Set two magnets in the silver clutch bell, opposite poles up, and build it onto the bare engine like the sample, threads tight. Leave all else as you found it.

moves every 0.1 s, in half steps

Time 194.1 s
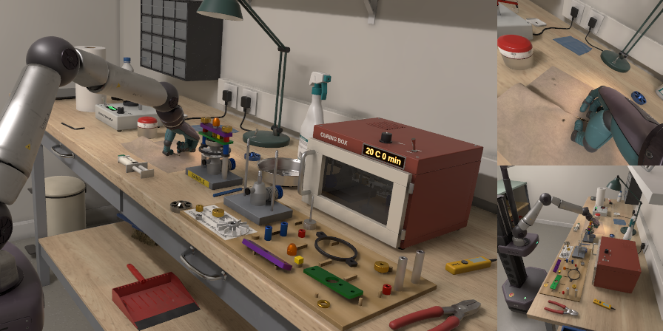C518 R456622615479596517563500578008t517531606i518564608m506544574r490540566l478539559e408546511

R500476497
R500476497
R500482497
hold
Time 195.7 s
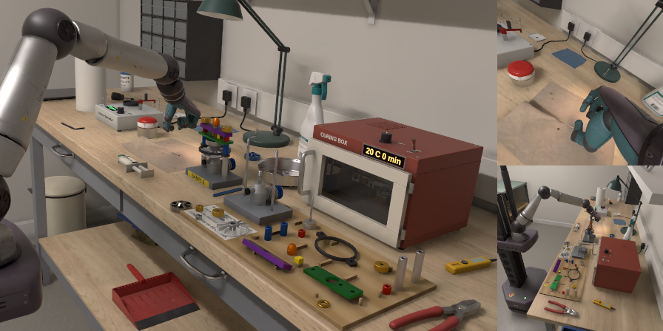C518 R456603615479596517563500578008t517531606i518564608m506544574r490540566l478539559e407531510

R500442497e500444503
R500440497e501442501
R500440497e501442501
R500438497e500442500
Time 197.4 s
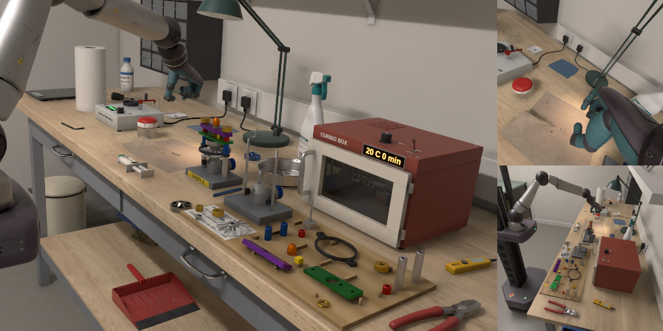C518 R458582611480597516564501577017t517525607i517569608m506544574r490540566l478539559e407506508

R558480374494510492500
R565480355491512492500
R569480345490512490500
R571480342490512490500
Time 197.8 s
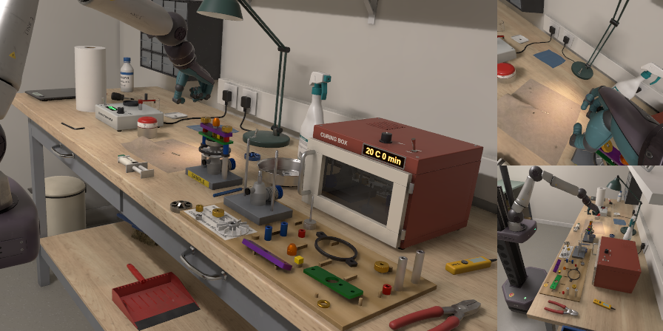C518 R468579590486598513568500573017t517524606i517569607m506544574r490540566l478539559e406498496

R570480341490512490500
R571478339490512490500
R570478341490512490500
R571478342487514491500
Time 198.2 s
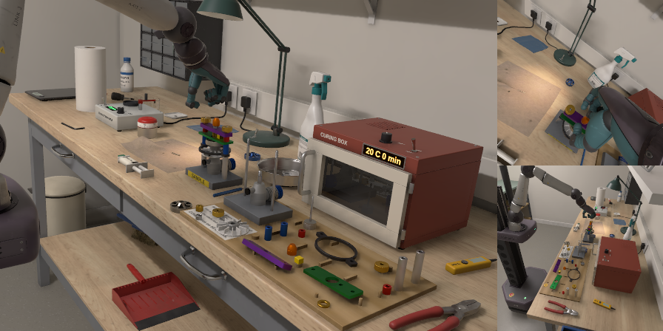C518 R480576565492599509573500568017t517524606i517569607m506544574r490540566l478539559e406491484

R571480342487514491500e490478444
R570480344488512492500e490482449
R563482356491512492500
R555484374491510492500
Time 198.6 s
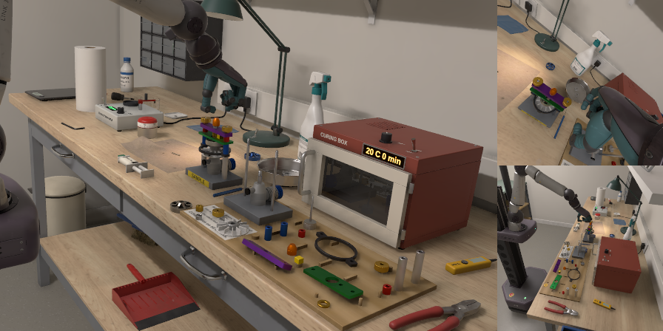C518 R492573540497600504578500563017t517524606i517569607m506544574r490540566l478539559e405488475

R542488402493508493500
R530492430
R516494460
hold
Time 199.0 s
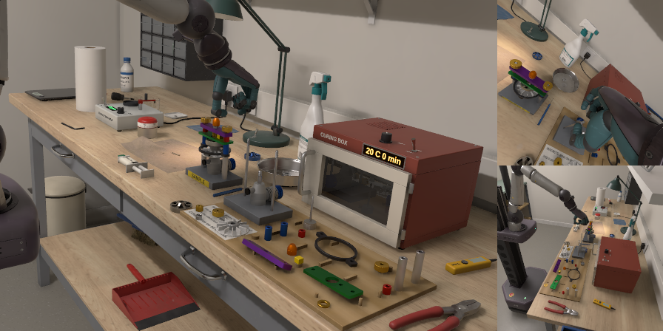C518 R498572528500600501580500560017t517524606i517569607m506544574r490540566l478539559e404487471

R503498491
hold
hold
hold
B500499500
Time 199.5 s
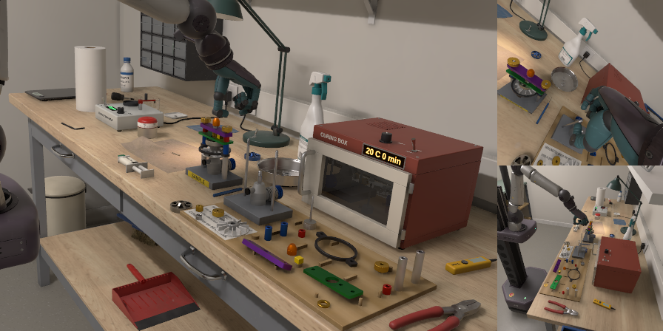C518 R498571527500600500580500560017t517524606i517569607m506544574r490540566l478539559e404487471

B501493500
B502480500
B504466500
B506454500
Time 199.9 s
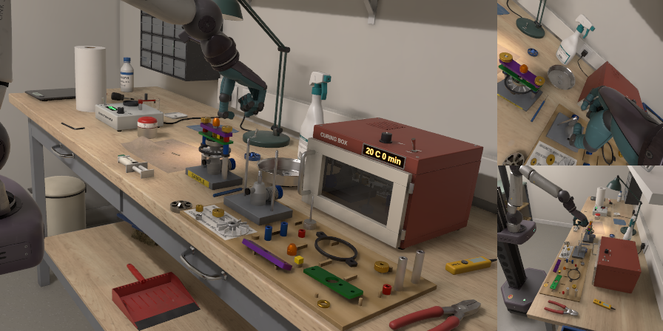C518 R501571523500600500580500560017t517524606i517569607m506544574r490540566l478539559e410487465

B507446500
B507441500
B507441500
B506444500
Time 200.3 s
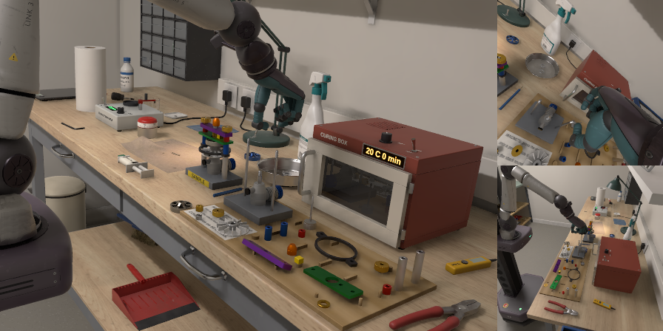C518 R521571503500600500580500560017t517524606i517569607m506544574r490540566l478539559e427487447

B506451500
B505461500
B503474500
B501488500
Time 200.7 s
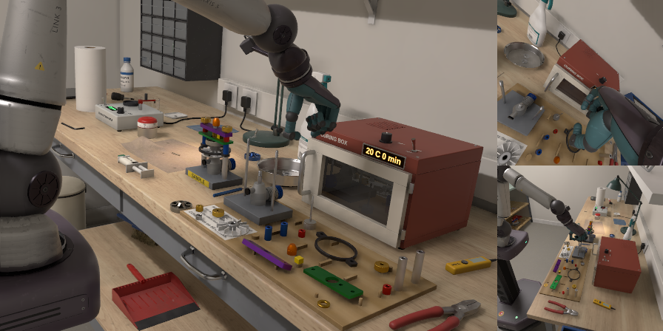C518 R534572489500600501580500560017t517524606i517569607m506544574r490540566l478539559e440487434

hold
hold
hold
hold
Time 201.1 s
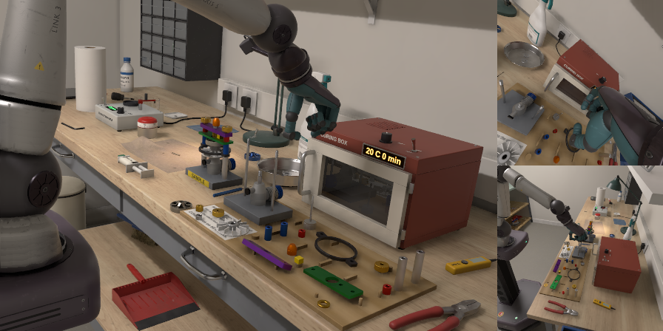C518 R533571490500600500580500560017t517524606i517569607m506544574r490540566l478539559e440487433

hold
hold
hold
R499510480500508500500
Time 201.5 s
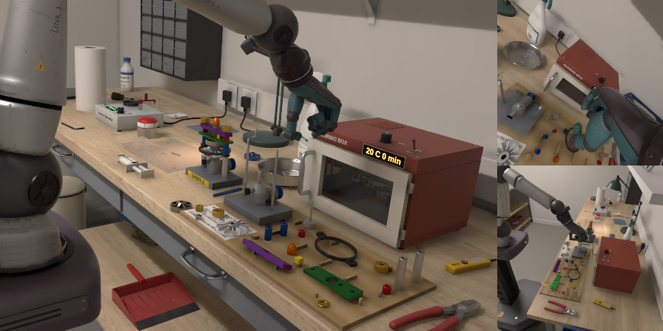C518 R533571489500600500580500560017t517524606i517569607m506544574r490540566l478539559e440487433

R500522456500518500500
R502544422500534500500
R502560392500546500500
R503576368500558500500
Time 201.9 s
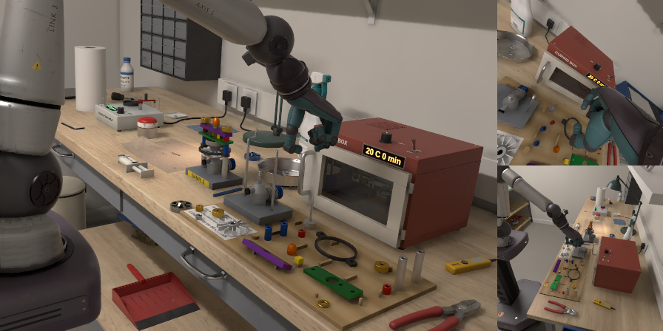C518 R534577480500600500588500547017t517524606i517569607m506544574r490540566l478539559e438486432

R504586350500566500500
R503592341500570500500
R502592337499572499500
R503594336499574499500
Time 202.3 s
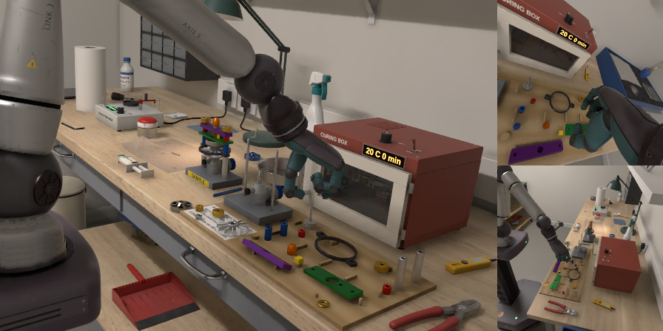C518 R535592456500600501599500512017t517524606i517569607m506544574r490540566l478539559e438487436

R502592337499572499500
R504586347499568499500
R501576364499560499500
R501560394500548500500
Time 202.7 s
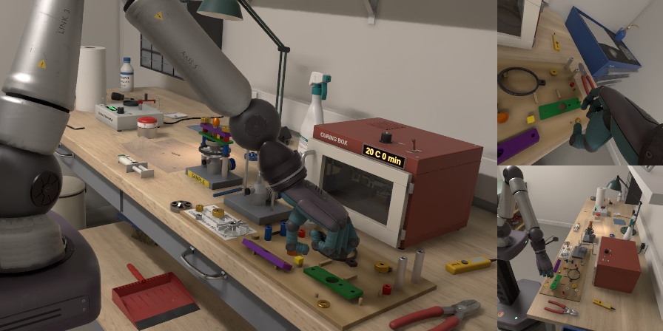C518 R536606432500600500597500475017t517524606i517569607m506544574r490540566l478539559e446492446

R500542424500534500500
R500524453500520500500
hold
hold
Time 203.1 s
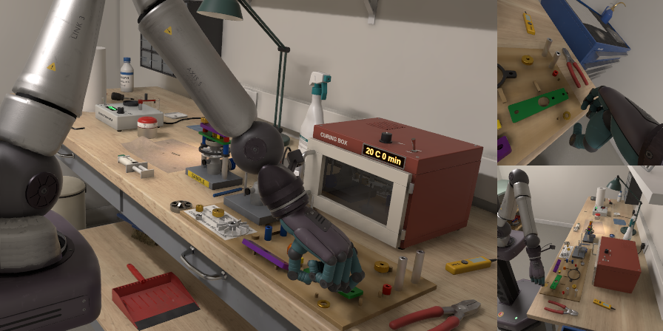C518 R536611422500600501592500460017t517524606i517569607m506544574r490540566l478539559e452495449

hold
hold
hold
hold
R503512506
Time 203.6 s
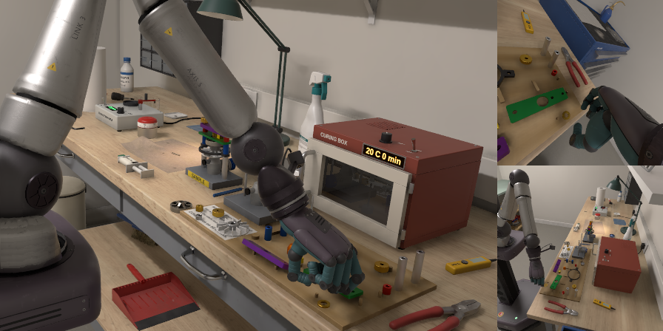C518 R536611422500600500592500460017t517524606i517569607m506544574r490540566l478539559e452495450

R509526511
R513536515
R513538515
R509536511
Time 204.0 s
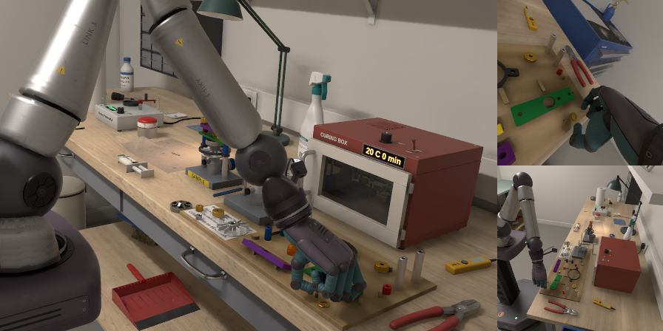C518 R538617425500600500592500460017t517524606i517569607m506544574r490540566l478539559e456498452

R504530504
R500522500
hold
R499504499
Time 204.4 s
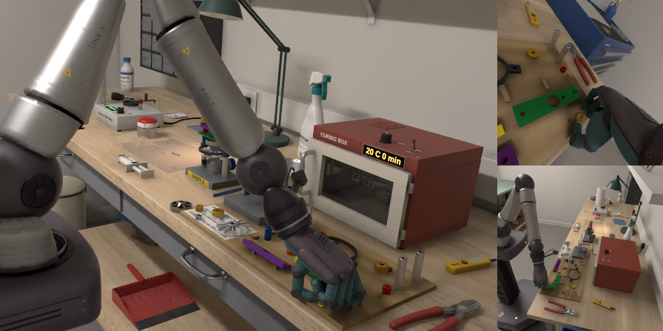C518 R538620425500600500592500460017t517524606i517569607m506544574r490540566l478539559e460500453

Rt500505500i500495500
hold
Ri500495500
Ri500495500
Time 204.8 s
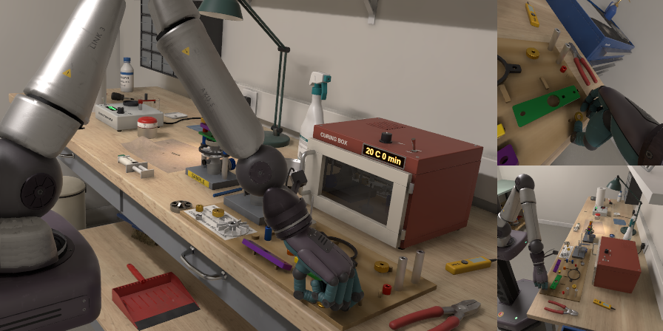C518 R538620425500600500592500460010t517529606i518564608m506544574r490540566l478539559e460500453

Rt500501500i500495500
Rt500502500i500495500
Rt500503500i500495500
Rt500500499i500499500
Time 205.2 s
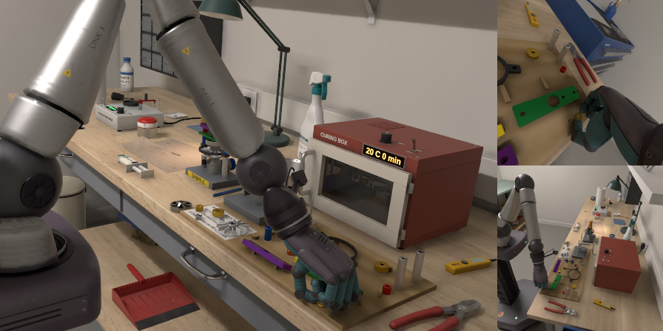C518 R538620425500600500592500460007t517530607i518560608m506544574r490540566l478539559e460500453

Rt501502498i501497498m500500498r500501498l500501499
Rt501503498m500500497r500500497l501500497
R499498499t501504498i501496498m500500497r500500497l501501497
R499484499t500504498m500500497r500500497
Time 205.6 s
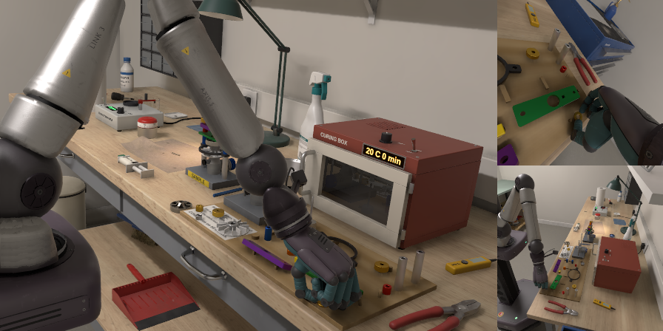C518 R538620425500600500592500460006t518531607i518561608m506544571r490540563l479540557e460500453

R499464499m500500497r500500497l500500498
R500434500m500500497r500500497l500500498
R500408500
R500376500m500500497r500501498l500501498
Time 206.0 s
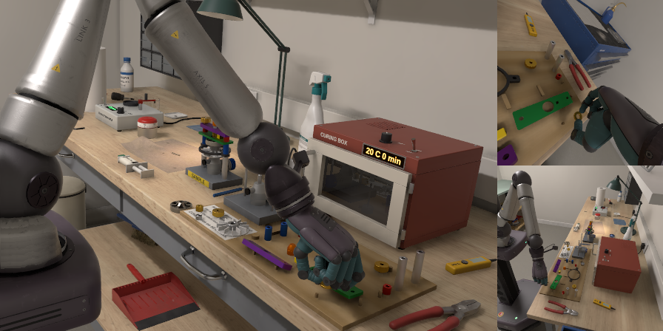C518 R538612425500600500592500460006t518531607i518561608m506544568r490540560l479540555e453497453

R499350501e393470488
R495336514
R487338534m500501498r499501499l500501499
R477370577
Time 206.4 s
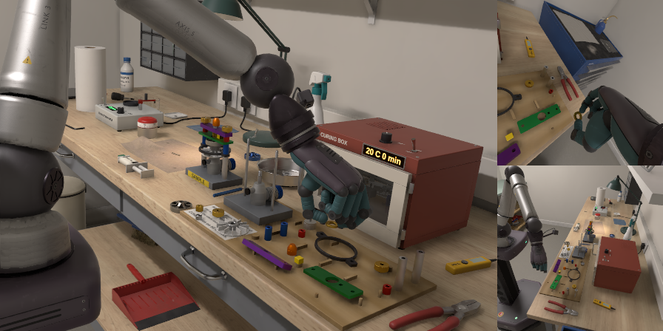C518 R537585428500600501592500460006t518531607i518561608m506545565r490541558l478541553e436492451

R464410617
R457450651
R453476667
R450492673
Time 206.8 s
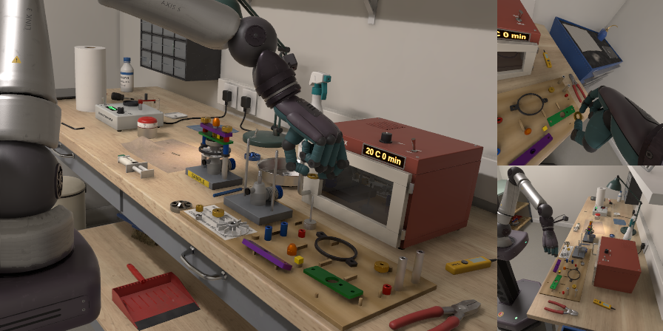C518 R531576452500600500592500460007t518531607i518561608m506545564r490542558l478541553e421496458

R450498673
R449500674
R450500673
R450500673
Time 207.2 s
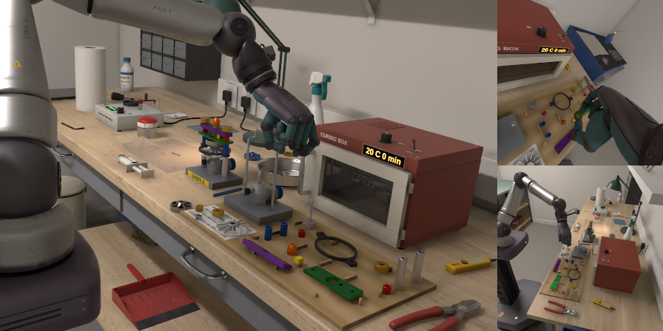C518 R523576480501600500592499460007t518531607i518561608m506545564r490542558l478541553e412505468

R452502668t499502498r500501499
R455508656
R459516637
R469530606
